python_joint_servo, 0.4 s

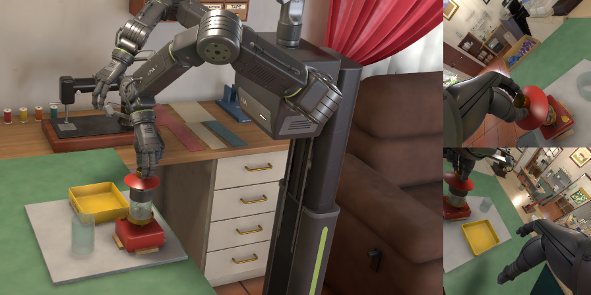R joints 126 66 -125 126 80 -48 34, 472 -203 1144, 0 0 -100, 87 49 0, 81, tips 13 -9 104, 20 86 105, 5 88 105, -8 34 56, -18 33 50. L joints 124 -2 -139 96 119 -81 164, 465 87 1076, 0 0 -100, 6 -100 0, 25, tips 13 -20 104, 20 -58 105, 6 -57 105, -9 -36 47, -18 -35 43. Torso joints 830. Base. Camera 906 1367 1793, -41 -81 -42, -91 40 11
right.servo_j([2.195, 1.146, -2.175, 2.193, 1.400, -0.842, 0.601])
right.gripper.move(0.081)
right.move_thumb(0.013, -0.009, 0.104)
right.move_index(0.020, 0.086, 0.105)
right.move_middle(0.005, 0.088, 0.105)
right.move_ring(-0.008, 0.034, 0.056)
right.move_little(-0.018, 0.033, 0.050)
left.servo_j([2.165, -0.034, -2.434, 1.672, 2.082, -1.412, 2.855])
left.gripper.move(0.025)
left.move_thumb(0.013, -0.020, 0.104)
left.move_index(0.020, -0.058, 0.105)
left.move_middle(0.006, -0.057, 0.105)
left.move_ring(-0.009, -0.036, 0.047)
left.move_little(-0.018, -0.035, 0.043)
torso.move(0.830)
base.move(0.000, 0.000, 0.000)

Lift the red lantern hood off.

right.servo_j([2.192, 1.115, -2.168, 2.199, 1.385, -0.842, 0.645])
right.gripper.move(0.072)
right.move_thumb(0.013, -0.006, 0.105)
right.move_middle(0.005, 0.085, 0.106)
right.move_little(-0.018, 0.033, 0.051)
left.servo_j([2.364, 0.123, -2.474, 1.919, 1.901, -1.307, 2.615])
left.gripper.move(0.010)
left.move_thumb(0.014, -0.040, 0.099)
left.move_index(0.018, -0.049, 0.102)
left.move_middle(0.004, -0.048, 0.102)
left.move_ring(-0.009, -0.036, 0.046)
left.move_little(-0.018, -0.034, 0.043)
torso.move(0.828)
